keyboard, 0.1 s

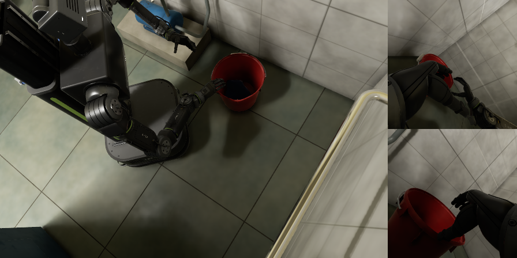R -126 1277 648, 51 77 38, 62 -64 46, 70, tips 13 -2 104, 18 81 106, 4 81 105, -11 81 102, -23 79 90. L -274 1168 814, 21 -3 -98, -96 -20 -20, 81, tips 13 10 103, 18 -89 104, 3 -89 105, -11 -90 102, -24 -88 86. Camera 1591, -18 93 31, 98 19 0

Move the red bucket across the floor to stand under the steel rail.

-
